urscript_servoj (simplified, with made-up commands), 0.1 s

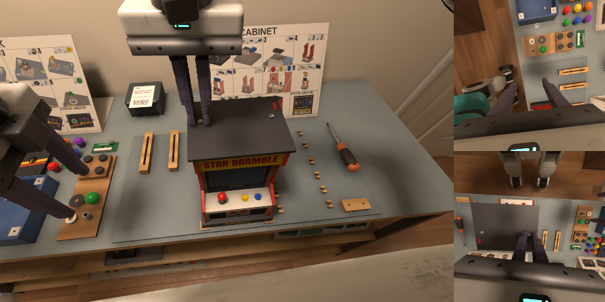R joints 108 13 -84 92 108 -98 -91, 403 1 299, 0 0 -100, 13 99 0, 13. L joints 134 57 -122 131 -69 81 154, 329 230 228, 0 0 -100, 100 -4 0, 70. Torso joints 387. Base. Head -8 54. Camera 143 -10 547, 58 -8 -81, -14 -99 0
right: servoj([1.8836, 0.2193, -1.4743, 1.6092, 1.8850, -1.7163, -1.5840])
right: rq_move(228)
left: servoj([2.3335, 0.9949, -2.1330, 2.2878, -1.2082, 1.4053, 2.6826])
left: rq_move(115)
set_torso([0.387])
set_base([0.000, 0.000, 0.0000])
set_head([-0.1390, 0.9421])

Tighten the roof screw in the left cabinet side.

right: servoj([1.8428, 0.2144, -1.4269, 1.6087, 1.8496, -1.7549, -2.0735])
left: servoj([2.3343, 0.9949, -2.1325, 2.2872, -1.2064, 1.4065, 2.6819])
set_torso([0.386])
set_base([0.000, 0.000, 0.0002])
